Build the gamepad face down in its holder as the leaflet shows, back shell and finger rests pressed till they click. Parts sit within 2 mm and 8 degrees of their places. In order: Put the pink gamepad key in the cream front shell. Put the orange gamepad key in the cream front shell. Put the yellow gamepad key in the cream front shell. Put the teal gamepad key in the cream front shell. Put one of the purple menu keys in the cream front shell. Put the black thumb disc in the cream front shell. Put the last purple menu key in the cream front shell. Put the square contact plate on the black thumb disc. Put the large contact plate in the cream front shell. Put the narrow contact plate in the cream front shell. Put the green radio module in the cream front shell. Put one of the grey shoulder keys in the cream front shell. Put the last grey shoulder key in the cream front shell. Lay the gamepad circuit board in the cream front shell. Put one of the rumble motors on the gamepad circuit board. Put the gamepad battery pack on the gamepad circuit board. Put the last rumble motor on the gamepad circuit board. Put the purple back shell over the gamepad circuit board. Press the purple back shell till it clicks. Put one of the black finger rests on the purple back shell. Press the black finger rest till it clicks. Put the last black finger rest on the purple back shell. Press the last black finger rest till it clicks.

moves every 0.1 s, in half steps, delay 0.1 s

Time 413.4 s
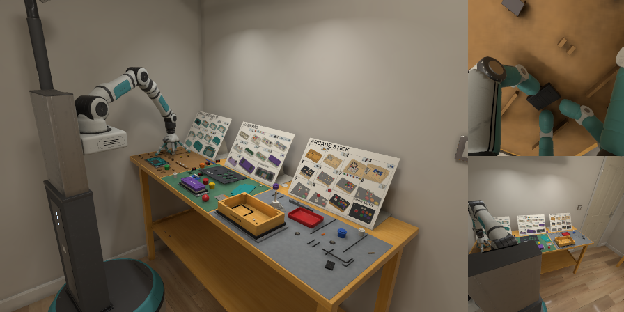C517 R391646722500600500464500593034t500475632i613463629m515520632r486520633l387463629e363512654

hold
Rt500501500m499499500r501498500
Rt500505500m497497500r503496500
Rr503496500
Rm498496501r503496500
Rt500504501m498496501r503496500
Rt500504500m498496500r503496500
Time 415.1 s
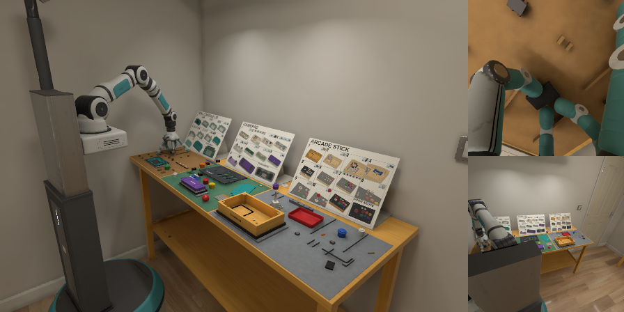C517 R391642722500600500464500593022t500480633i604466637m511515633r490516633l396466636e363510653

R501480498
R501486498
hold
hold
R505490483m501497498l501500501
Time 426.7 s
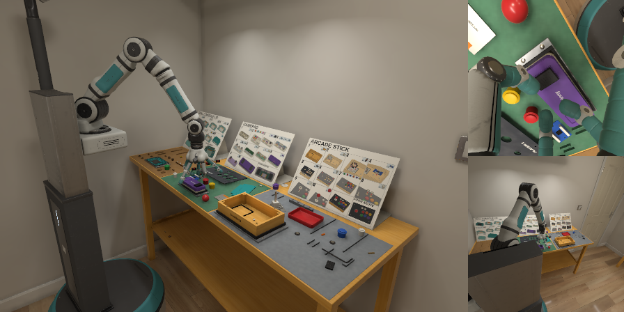C517 R454626568500600500438500579034t500475633i613463629m514520633r485520633l387463629e394481573

B500498500
B499494500
B499489500
B498484500
B497479500
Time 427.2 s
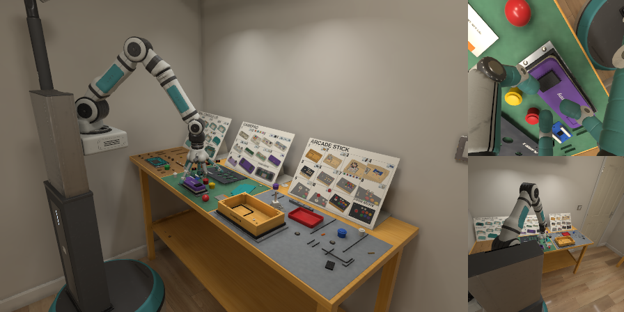C517 R455626567500600500438500579034t500475633i613463629m515521633r485520633l387463629e395481571

B497474500
B496470500
B496466500
B495462500
B495457500
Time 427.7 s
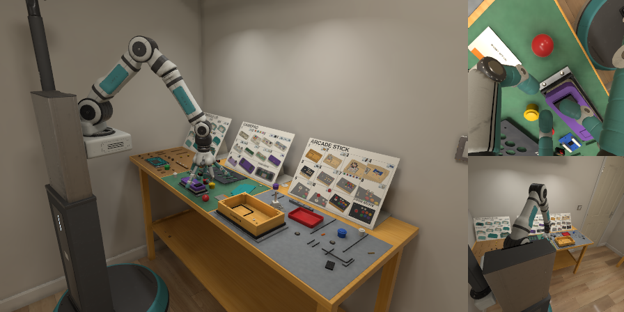C517 R464626555500600500438500579034t500475633i613463629m515521633r485520633l387463629e404481559

B494454500
B494451500
B494448500
B493445500
B493443500
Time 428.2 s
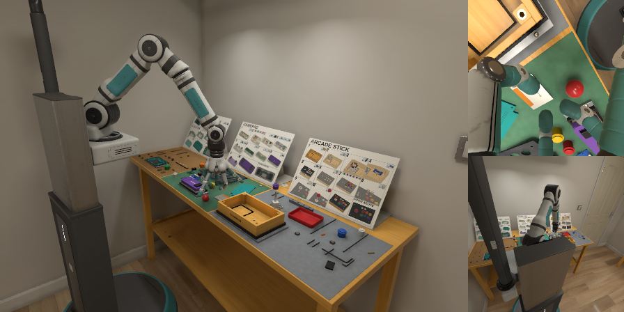C517 R481626535500600500438500579034t500475633i613463629m515521633r485520633l387463629e421481539

B493441500
B492439500
B492437500
R498498499 B492437500
B492437500
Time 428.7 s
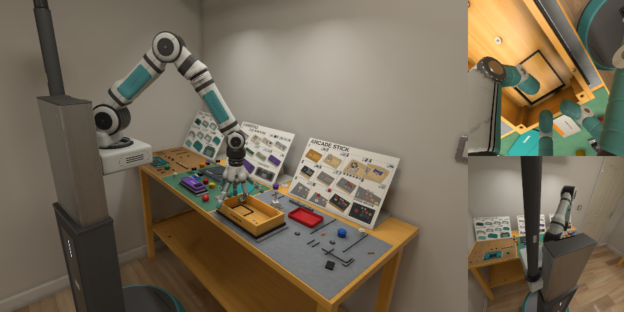C517 R501626509500600500438500579034t500475633i613463629m515521633r485520633l387463629e441481513

B492436500
B492436500
B492437500
B492439500
B493440500
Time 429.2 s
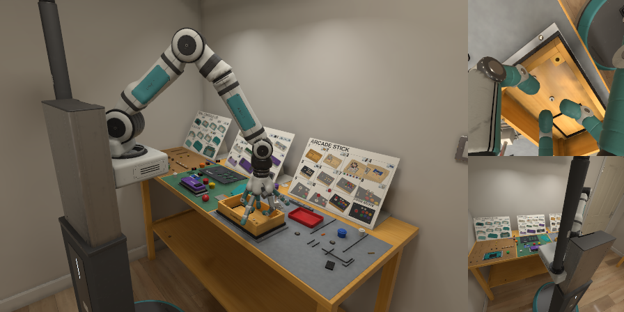C517 R523626481500600500438500579034t500475633i613463629m515521633r485520633l387463629e463481486

B493442500
B493444500
B493446500
B494449500
B494452500
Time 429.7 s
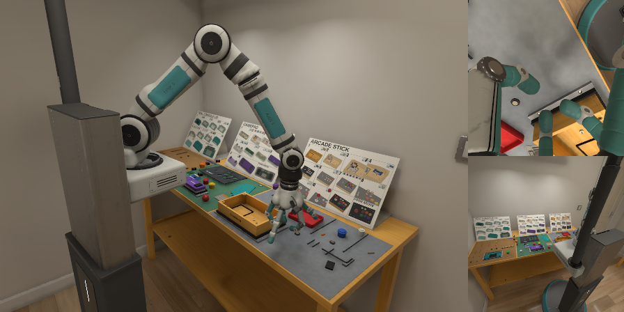C517 R543626456500600500438500579034t500475633i613463629m515521633r485520633l387463629e483481461

B494456500
B495459500
B496463500
B496468500
B496472500
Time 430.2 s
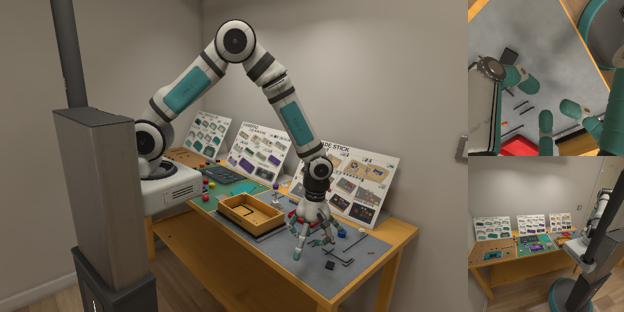C517 R558626438500600500438500579034t500475633i613463629m515521633r485520633l387463629e498481442

B497477500
B498481500
B498486500
B499491500
hold
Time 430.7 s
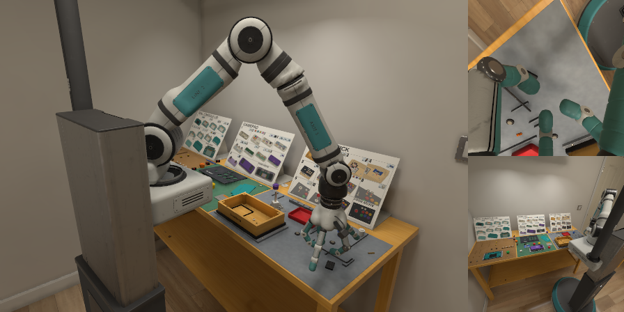C517 R566626428500600500438500579034t500475633i613463629m515521633r485520633l387463629e505481433

hold
hold
hold
hold
R506496507501492498500
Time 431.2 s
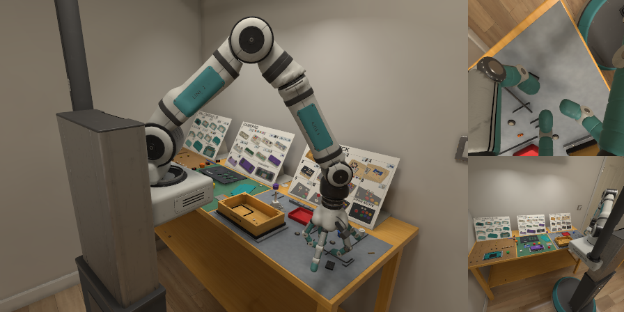C517 R566626428500600500438500579034t500475633i613463629m515521633r485520633l387463629e506481432

R513496516503482499500
R518504520503470497500
R522516521503464497500
R520530521503466497500
R517538517503474497500
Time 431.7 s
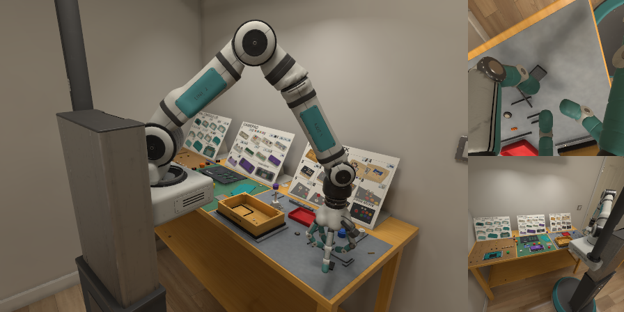C517 R570628432501600502424499565034t500475633i613463629m515521633r485520633l387463629e508483434

R509538510501486496500
R503528503501494498500
R497514501
hold
R498498499
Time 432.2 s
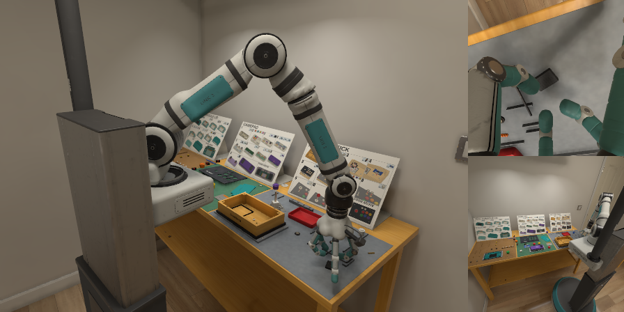C517 R573636435502600504416500554034t500475633i613463629m515521633r485520633l387463629e514490434

hold
R498500499
R498508499
R498520499
R498526499
R498528499
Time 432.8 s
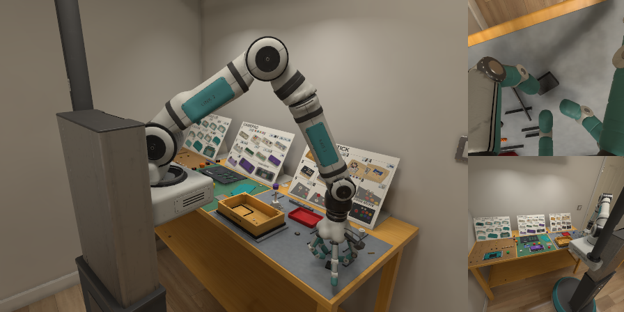C517 R573640434502600504416500554034t500475633i613463629m515521633r485520633l387463629e515491434

R498524499
R496520500
R497514501
R497510501
R498504499
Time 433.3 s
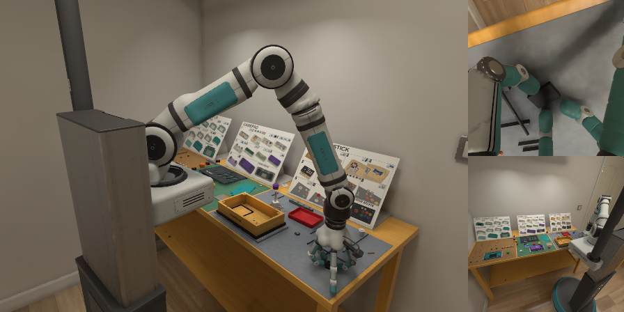C517 R573646435502600504416500554034t500475633i613463629m515521633r485520633l387463629e518496434

R498500499
hold
Rt500504500m498497500r502497500
Rt500505500m497496500r503496500
Rt500505500m497496500r503496500
Rt500505500m497495500r503496500
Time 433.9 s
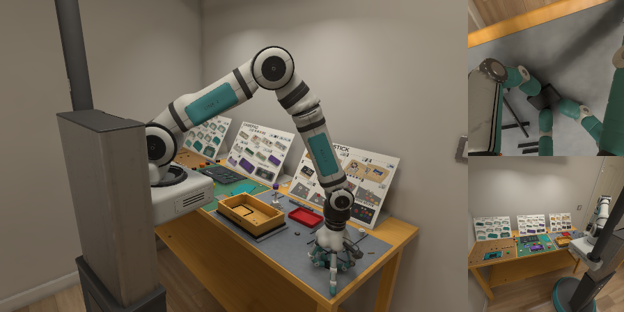C517 R573646435502600504416500554029t500478633i613463629m513519633r486518633l387463629e519496434

Rt500504500m497495500r503496500
Rt500500499m500499499r501499499
Rt500502498i498501502m499498497r501498497l503501502
Ri497501503l505501504
R498496499t500503499i496502504m499497499r501497499l506502505
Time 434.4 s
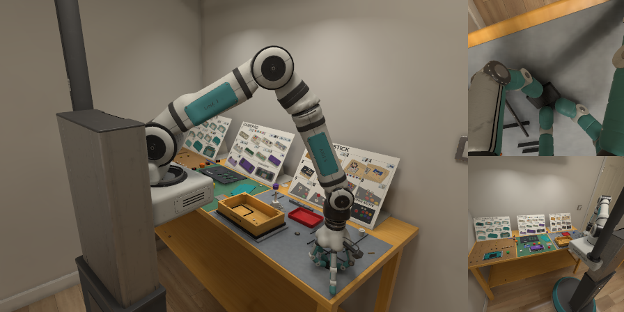C517 R573646435502600504416500554023t500480633i612463629m511516633r489516633l388464630e519496434

R498492499i496501504r501497499l505502504
R498488499i497501503l505502504
R498484499t500503498l505502504
R496480499
R496476500
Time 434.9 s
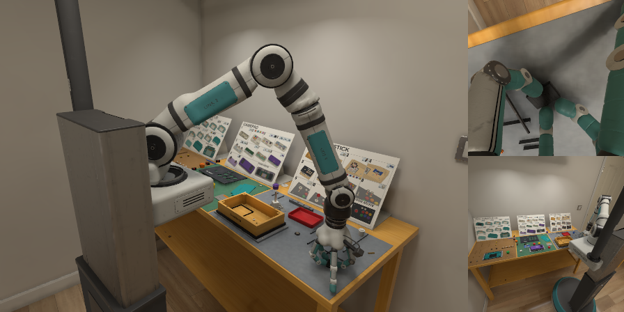C517 R573644435502600504416500554023t500480633i608465634m511516633r489516633l396466636e518495434

R497476501
R498478499
R498484499
hold
hold
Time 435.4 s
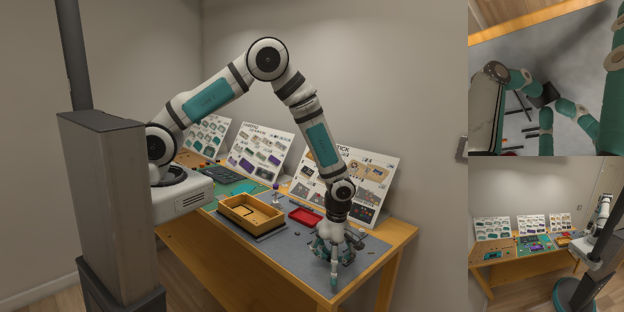C517 R573639435502600504416500554023t500480633i606465635m511516633r489516633l398467638e515491434

hold
R491484507
R480472518r500497499
R464466535501502498500
R451468554500502500500
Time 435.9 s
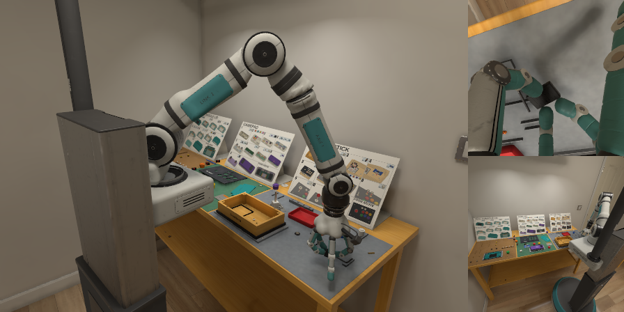C517 R571635437502600504416500554023t500480633i606465635m511516633r489516633l398467638e513489435

R438472570500502500500
R430476578500504500500
R425480580499504502500
R425482580499504502500
R425486580502504501500
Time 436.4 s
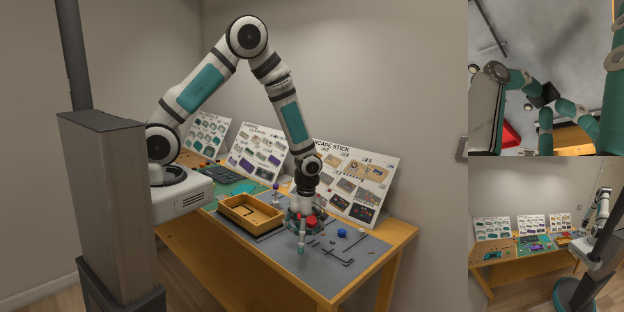C517 R555629455503600503418500557023t500480633i606465635m511516633r489516633l398467638e502479446

R428488579502506501500
R428488579
R427490581499504502500t500504497m501497498
R425490580499506502500
R425492580502506501500
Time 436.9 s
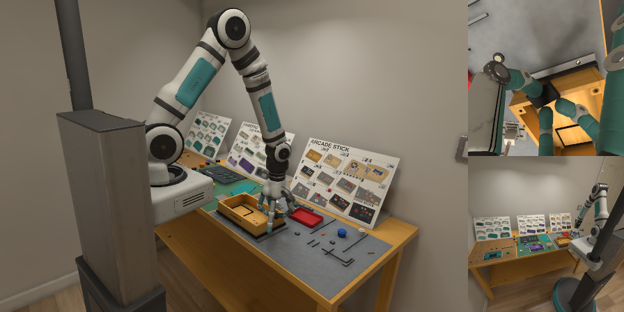C517 R533626480502600502421501561023t500480633i606465635m511516633r489516633l398467638e491473457

R428492579502506501500
R428494579501506503500
R429494582501506503500
R427496581501506503500
R427496581502506501500
